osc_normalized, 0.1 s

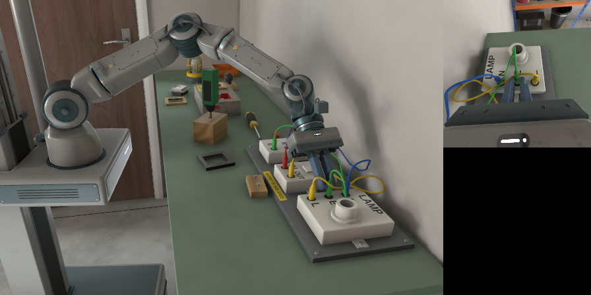R 704 -286 73, 19 -69 -70, -97 -25 -2, 10. Base. Camera 462 -961 482, 2 90 -43, 100 -2 -1

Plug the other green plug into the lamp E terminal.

[0.000, -0.002, -0.016, 0.012, 0.002, 0.002, 1.00, 0.000, 0.000, 0.000]
